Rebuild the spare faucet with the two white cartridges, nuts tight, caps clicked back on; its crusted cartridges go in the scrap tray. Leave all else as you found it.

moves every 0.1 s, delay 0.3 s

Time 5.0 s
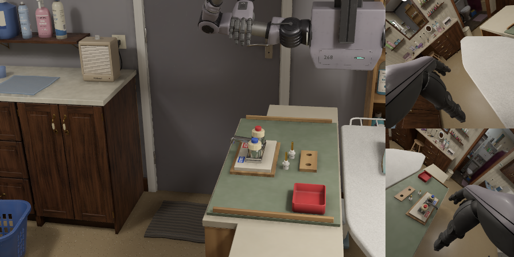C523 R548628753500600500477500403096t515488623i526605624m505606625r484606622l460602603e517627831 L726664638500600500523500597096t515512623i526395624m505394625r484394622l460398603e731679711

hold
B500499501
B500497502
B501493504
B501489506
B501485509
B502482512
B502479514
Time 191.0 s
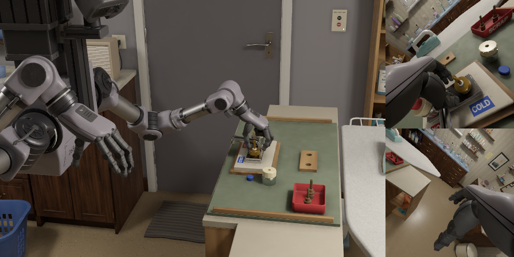C523 R448628503500600500598500478096t515488623i526605624m505606625r484606622l460602603e371627470 L549713695500600500403500523038t515480624i523427625m505427625r489460566l473462560e451695717

L519501479i499510499
L523500514i500502500m500505499
L515499536m500501500
L499499524i500499500
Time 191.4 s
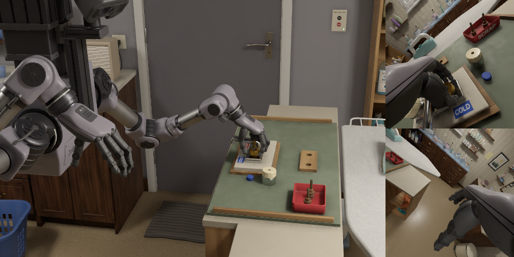C523 R448628502500600500598500478096t515488623i526605624m505606625r484606622l460602603e371627470 L549713684500600500403500523038t515479624i523427625m505426625r489460566l473462560e455703703

L488498495t496489499
L486501483t499497500
L494501492
Lt501500500
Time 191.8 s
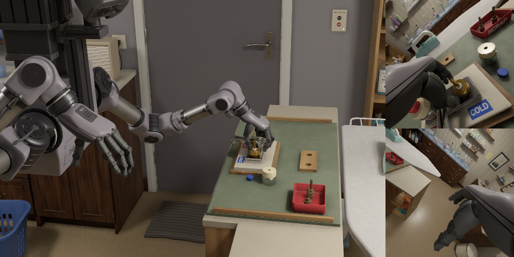C523 R448628503500600500598500478096t515488623i526605624m505606625r484606622l460602603e371627470 L550713690500600500403500523039t514480624i523427625m505427625r489460566l473462560e454699709

hold
hold
L495500515
L491500524
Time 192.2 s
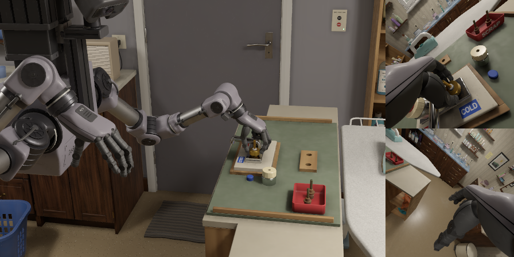C523 R448628502500600500598500478096t515488623i526605624m505606625r484606622l460602603e371627470 L549713688500600500403500523038t515480624i523427625m505427625r489460566l473462560e453700709

L489499502
L491500471
L506502462i499509499
L519503479i499511499
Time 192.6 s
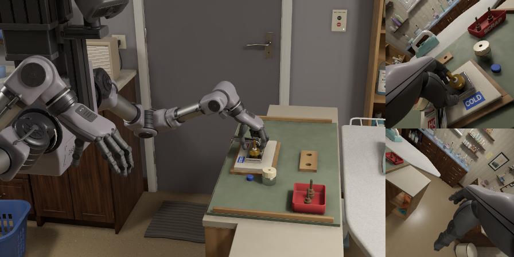C523 R448628503500600501598500478096t515488623i526605624m505606625r484606622l460602603e371627470 L547713694500600501403500523041t515479624i524420626m505427625r489460566l473462560e450696717

L523500513i500502500m500505499
L515499539i500499500m500501500
L494499540
L479498519t495489499i500499500
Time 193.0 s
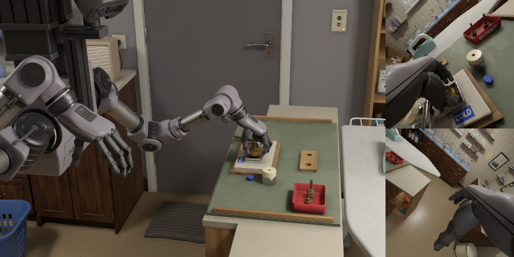C523 R448628502500600500598500478096t515488623i526605624m505606625r484606622l460602603e371627470 L551713685500600499403500523042t519485625i523429625m505426625r489460566l473462560e457702703

L476501483t499497500
L486501462
L506501461t500501500
L519502478i499510499
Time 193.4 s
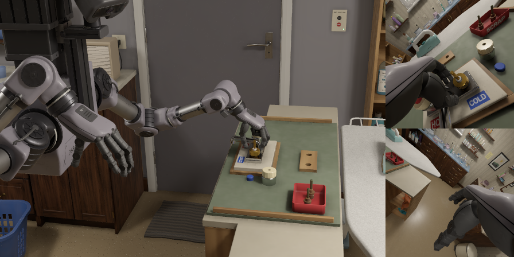C523 R448628503500600501598500478096t515488623i526605624m505606625r484606622l460602603e371627470 L546713694501600501402500522041t515479624i523420626m505427625r489460566l473462560e449696717

L523501514i500502500m500505499
L515499538m500501500
L494499539t496493499
L480498519t496489499
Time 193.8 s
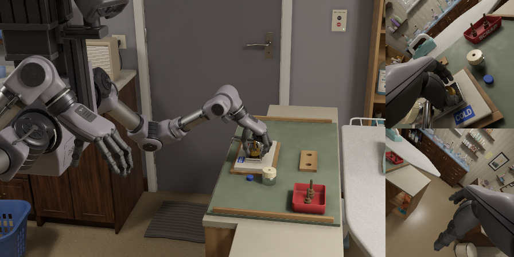C523 R448628502500600500598500478096t515488623i526605624m505606625r484606622l460602603e371627470 L551713685500600499403500523044t519486625i523428625m505427625r489460566l473462560e457702704

L475501484t500497500
L486501462
L506501460t501501500
L519503477i499511499
